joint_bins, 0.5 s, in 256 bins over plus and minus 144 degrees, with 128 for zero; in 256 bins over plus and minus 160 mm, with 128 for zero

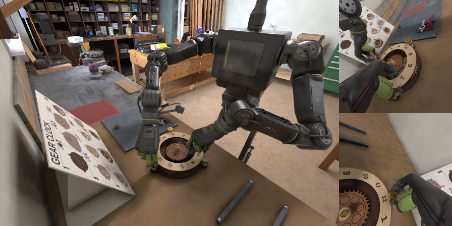R joints 77 20 -89 64 76 -44 8, 632 -41 907, 0 0 -100, 78 63 0, 17, tips 13 29 124, 24 60 126, 6 62 124, -10 43 56, -22 42 51. L joints 36 27 -45 107 46 -73 0, 466 47 895, 2 -1 -100, -63 78 -2, 26, tips 16 -27 124, 23 -67 125, 6 -68 125, -10 -43 56, -22 -42 51. Torso joints 461. Base. Camera 886 252 1362, -63 -55 -54, -67 75 2

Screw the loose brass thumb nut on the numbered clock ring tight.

128 128 127 130 124 127 136 4 129 133 126 128 126 127 128 126 127 128 128 128 128 128 128 128 128 128 128 128 128 128 29 128 128 128 128 128 128 128 128 128 128 128 128 128 128 128 128 128 128 128
